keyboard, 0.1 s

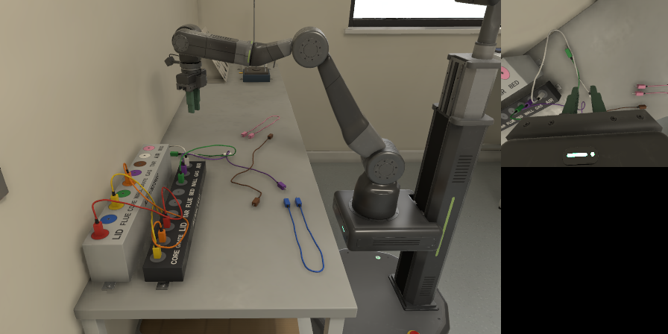R -189 396 1182, 0 100 1, 42 0 91, 22. Base. Camera 567, 0 46 89, 100 0 0

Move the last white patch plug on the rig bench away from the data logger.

> d1 f4 s2 q1 l1
